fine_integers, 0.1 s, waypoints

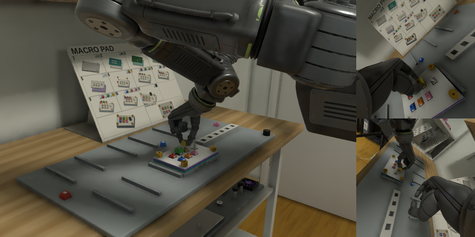R 441 -130 138, 0 0 -100, 36 93 0, 4, tips 15 27 90, 15 52 92, 6 36 62, -8 34 55, -18 33 50. L 409 45 63, 0 0 -100, -100 2 0, 3, tips 13 -29 104, 13 -51 105, 6 -37 54, -8 -33 49, -17 -32 45. Base. Camera -41 673 361, 58 -76 -30, -79 -61 3
44066,-12979,13814,-5798,-30872,-60,398,1453,2723,9019,1489,5156,9157,567,3608,6168,-826,3355,5511,-1825,3315,5004,40876,4530,6304,-21960,22462,-88,263,1259,-2866,10399,1304,-5127,10473,580,-3650,5397,-802,-3336,4943,-1712,-3222,4533,0,0,0

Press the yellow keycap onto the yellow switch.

44016,-12950,13868,-5840,-30866,-13,385,1459,2727,9019,1445,5152,9154,566,3618,6067,-827,3355,5517,-1811,3323,5007,40826,4560,6262,-21968,22466,5,0,1349,-3935,10019,1473,-4107,10119,573,-3651,5389,-811,-3342,4905,-1732,-3288,4497,-20,0,1
